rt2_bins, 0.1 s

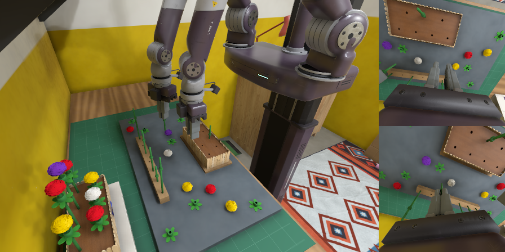R 453 -89 179, 2 0 -100, -51 86 -1, 5. L 406 64 180, -3 0 -100, 2 100 0, 18. Base. Camera 643 526 564, -36 -74 -57, -90 44 0

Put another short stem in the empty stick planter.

0 112 131 127 128 128 115 255 146 127 130 128 127 128 207 128 128 128
